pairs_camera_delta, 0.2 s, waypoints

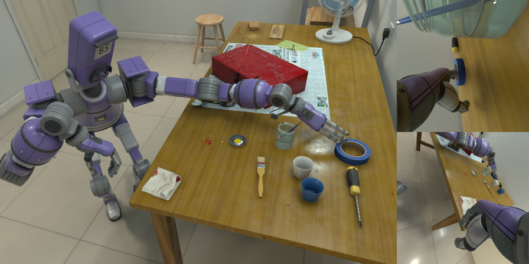R -297 119 935, -8 88 46, 93 -9 35, 31, tips 15 24 124, 21 70 126, 4 70 125, -12 70 122. L 483 -14 1139, 79 26 56, -35 -55 75, 85, tips 17 -36 123, 24 -135 107, 4 -137 116, -15 -131 110. Camera 767, -6 -77 -63

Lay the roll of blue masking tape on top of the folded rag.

R: position x=+0 y=+0 z=+0 grip=+1 thumb thumb_x=+0 thumb_y=+0 thumb_z=+0 index index_x=+0 index_y=+0 index_z=+0 middle middle_x=+0 middle_y=+1 middle_z=+0 ring ring_x=+0 ring_y=+1 ring_z=+0 | L: position x=-3 y=-1 z=+2 rotation rx=+0.5 ry=-1.0 rz=+0.4 grip=+3 thumb thumb_x=+0 thumb_y=+0 thumb_z=+0 index index_x=+7 index_y=-5 index_z=-5 middle middle_x=+0 middle_y=+0 middle_z=+0 ring ring_x=+0 ring_y=+0 ring_z=+0
